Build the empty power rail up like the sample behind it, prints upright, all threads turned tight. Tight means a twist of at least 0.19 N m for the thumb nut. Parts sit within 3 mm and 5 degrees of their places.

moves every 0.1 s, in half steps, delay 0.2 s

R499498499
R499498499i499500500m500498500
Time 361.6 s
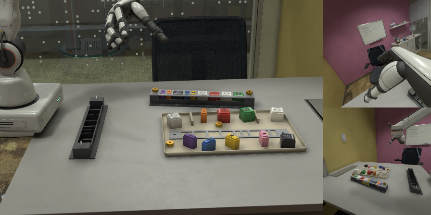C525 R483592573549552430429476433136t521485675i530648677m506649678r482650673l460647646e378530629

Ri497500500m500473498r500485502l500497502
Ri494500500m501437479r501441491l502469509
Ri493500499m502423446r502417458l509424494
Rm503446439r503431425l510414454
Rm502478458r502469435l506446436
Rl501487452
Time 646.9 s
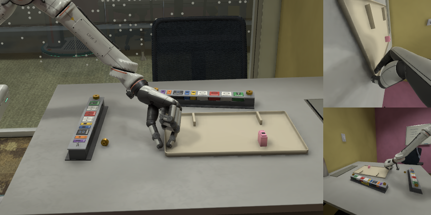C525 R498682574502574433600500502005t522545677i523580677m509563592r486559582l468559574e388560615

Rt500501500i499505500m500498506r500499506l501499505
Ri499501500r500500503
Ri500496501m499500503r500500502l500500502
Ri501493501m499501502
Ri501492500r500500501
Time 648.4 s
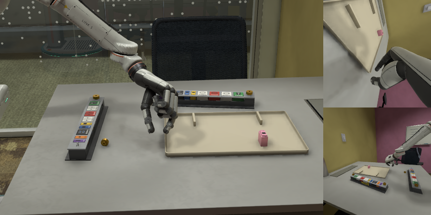C525 R491668574488577437598499481013t521542677i522590678m509562605r486557594l469556584e382554617

R455496504506556497500
R456498503506556497500i500501501
R456498503506556495500
R455498501506556495500i500501500
R456498500504554496500i501501500m499500500
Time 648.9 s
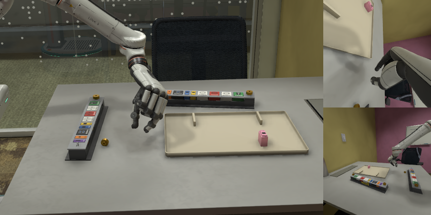C525 R478666577463582457576499435013t521542677i522590678m508562606r486557594l469556584e385557620

R455498501503556494500
R452498501503556494500
R448500499503556494500m499499500
R445502499502556493500
R442502502502556493500i501500500
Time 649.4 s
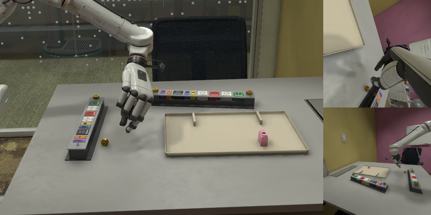C525 R465666579454587483533499406014t521542677i523591678m507562606r486557594l469556584e388560618

R440504503500552494500m499500499
R448516502499540496500
R456528503499530499500m499500500
R475534499500516500500m499500500
R492532500
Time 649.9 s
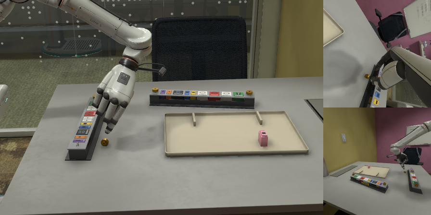C525 R451668581458591505487500401013t521542677i525590678m506562606r486557594l469556584e387558615

R497520500i500501500m499500500
Rm498500500
Ri500501500
Ri501501500
Rm498499499
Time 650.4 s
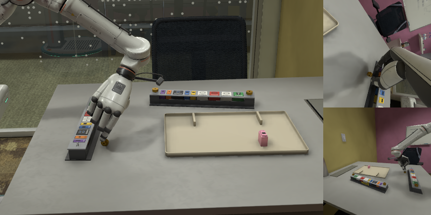C525 R448675581458591508480500402013t521542677i525590678m505562606r486557594l469556584e388560614

Ri501501500
Ri501502500m498499499
Rm498500500
Rm498500500
R500500500i500501500m498500500
R500510500500502500500i501501500m498500500
R497520500500504500500m498500500
R497526500500504500500
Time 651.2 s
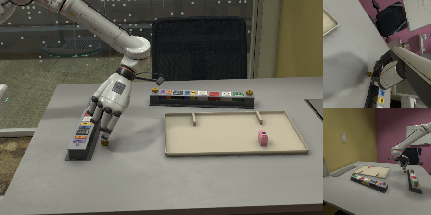C525 R448675581458591508480500402013t521542677i529590678m502562606r486557594l469556584e388560614

R499526499500504500500
R499520499
R497514500
hold
R499504501i498501501
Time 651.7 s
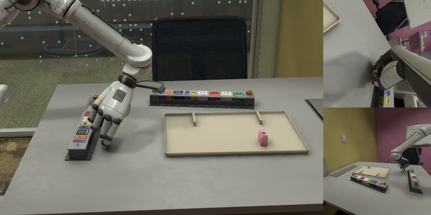C525 R448682581458590509477499403013t521542677i530590678m501562606r486557594l469556585e391564613

Rt500506500i498502501
Ri499502500r499500500
Rt500506500i500501500
R497504500t500505500
Rt500505500i499502501
Rt500505500
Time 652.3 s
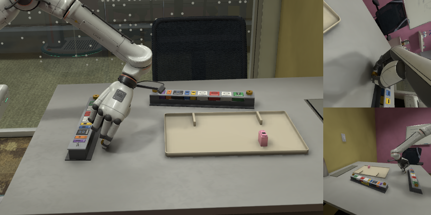C525 R448682581459591509477499403007t521547677i530590678m501562606r485557594l469556585e391565614

Rt500505500
Rt500505500i500501500
Rt500505500
Rt500505500
Rt500500499i498502500m501500500
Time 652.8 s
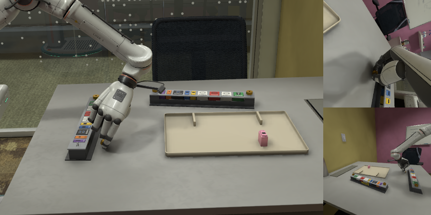C525 R448682581458591509477499403000t521555677i530590678m501561605r485557594l469556585e391565614

Rt501503499i497504500m503500499r500500499
Rt501506497i497500499m503500497r501500497l501500497
Rt501510497i497496499m503499495r501500496l501501496
Rt501508498m502499495r500500496
Rt500506498i498494498m502500495r500500496l501501496
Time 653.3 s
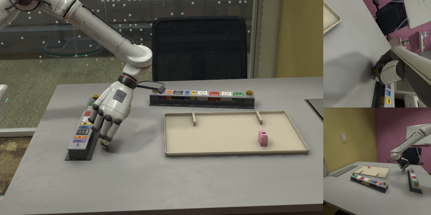C525 R448682581458591509477499403000t521558676i528591677m504561604r485557593l469556584e392565614

Rm502500495r500500496
Rm502500496r500501496l501501497
Rt501503499i499498500m501500496r500501496l500501497
Rt500501500i499501501m501501497r500501496l500501497
Rt499501500i498501501m501502498r500501497
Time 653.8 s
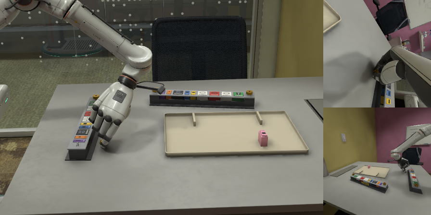C525 R448682581458590509477499403000t520559676i525591676m508561596r486557586l470557578e392565613

Ri499499500m500502500r500502499
Rm501501501r500501501l501499501
Rt500502499
R499494501m500500501
R501480501m500500501
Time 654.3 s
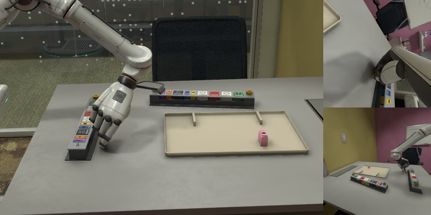C525 R448682581458590509477500403000t519559676i523593678m509563593r486559583l470558575e391565613

R511470509500496500500t500501500
R532474522500486500500t502501500i499499500
R548486534500476500500t502502500i499498500
R557496540500470500500t502499501i499500501m499499511r500498510l500498509
R557502540500470500500i499498500
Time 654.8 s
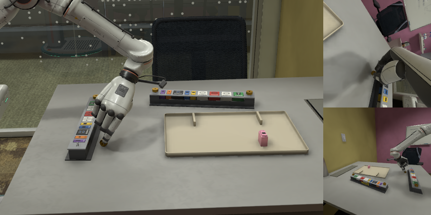C525 R451677584458591508481500402000t520561675i523592677m509563594r486559584l470558576e391564615

R545512534501476499500t500498501i500496500
R530520521500484497500i500495500
R511516509i500496500
R501506501i500496500
Ri500495500
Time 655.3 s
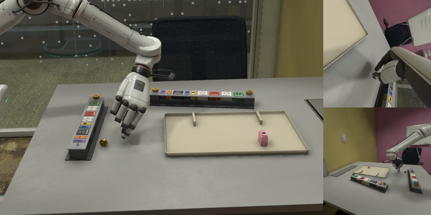C525 R465680592457590497505499400000t521559677i522589678m509562605r486557594l470556585e395570622

hold
R499498499500500500500i500495500
Ri501495500
Ri501495500
Ri501495500
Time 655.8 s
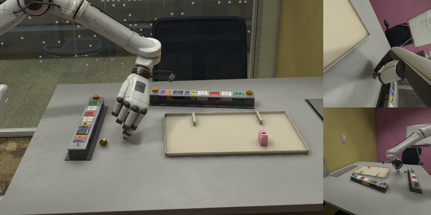C525 R465680593457590497505499400000t521559677i522582678m508562605r486557594l470556585e395570622

Ri500495500
Rt500502499i500497499
R499492501l501500499
R499478501t500495500i499506500
R496460498500502500500t500484500i499515500
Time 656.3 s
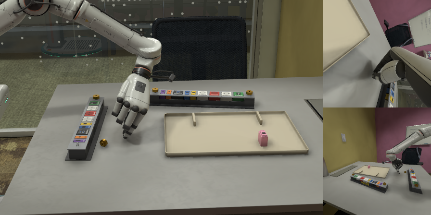C525 R465680592457590497505499400000t521558677i523577679m508562605r486557594l470556585e395571622

R490448493500506500500t500479500i498518500l500500501
R477448484500514500500
R453464467500524500500i499507500
R438482457501530501500
R439492458501530501500
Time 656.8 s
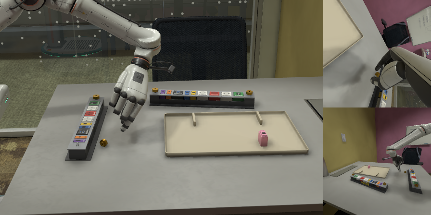C525 R463670591458591499500499400017t521539677i522594678m508562606r486557594l470556585e392565621

R450498467501524501500
R463502477500514503500
R474504483499506501500i500501500
R488502492499502501500
R496500498
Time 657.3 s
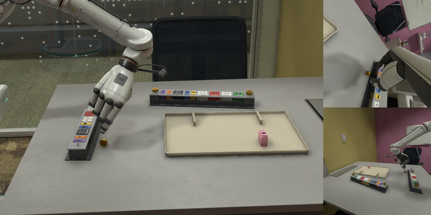C525 R449668583459591510477500403021t521537676i522595678m508562606r486557594l470556585e387559614

hold
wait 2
Rm499500500
hold
Ri501500500
hold
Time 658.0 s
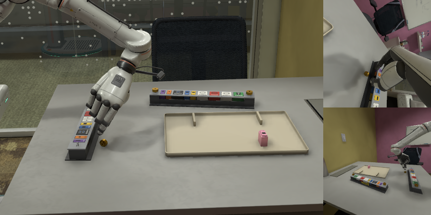C525 R448669582458590510476500403021t521537676i522596678m508562606r486557594l470556585e387559614

R500496500501496501500i500499500
R500492500501486504500t500504499i500496499m500500498r500500499l500500498
R501490501501474510500t501500500i500500499m499500500r499500500l500500499
R501492504502464514500t500503499i500497499m499500499r500500499
R500496506502456517500t501506499i501495499m500500496r500501496l501501497
R501498507501452518500t500509499i501492499m500500495r500500496l501501496
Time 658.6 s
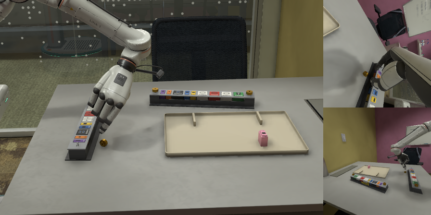C525 R448667581452588505490500400018t522538676i523593677m507562605r486557593l470556584e387558615

R501500507498452518500m500500495r500500496
R500502508495450518500t499495501i500506501m499500503r500500503l500500503
R498502510495448518500i500508502m499500503r500500503l500498504
R497502508494448520500m499500503r500500503l500499503
R497504508492448518500i499502501m499500503r500500502
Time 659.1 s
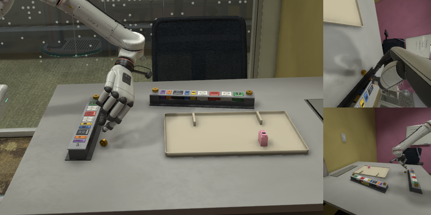C525 R448667582440577478536501407012t521543676i525590677m507562602r486557591l470556582e385556620

R497506508490450515500i499500500l500500501
R495504507488452511500
R493504507487452512500
R493508507488458511500m499500500
R496520504494478505500i500500499
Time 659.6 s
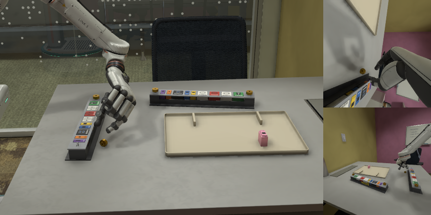C525 R448668582448564444575503434018t521539676i524594678m506562605r486557594l469555585e380552626

R497526500m499500500
R500516497501500499500i501500500m499500500
R499504499m498500500
hold
R499498499500500500500
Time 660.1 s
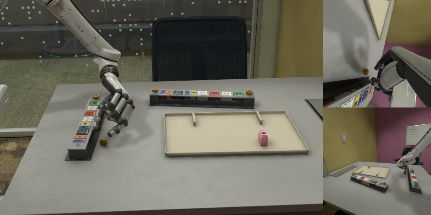C525 R448672583454559434584504446018t521539676i526594678m505562605r486557594l469555585e379552628

R499498499
Ri500501500m499500500
Rm498500500
Ri501500500
hold
Rm498500501
R499500499
R499506499i500501500
R499514499m498501500
R497518500i500501500
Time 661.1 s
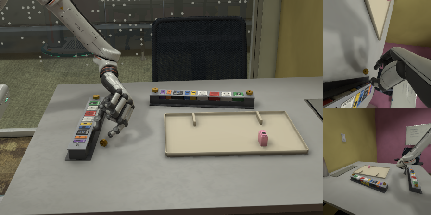C525 R448672583454559434584504446017t521539676i529594678m502561605r486557594l469555585e379552628

R497518500
R497516500i499499500
R499514499i499499500r500500499
hold
Rr499499500
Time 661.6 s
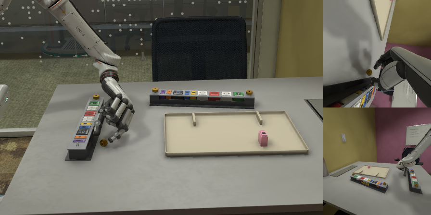C525 R447677583454559434584504446018t521539676i530595678m501561605r486558594l469555585e382554629

hold
hold
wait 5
R497486500
R497472500
R500462500
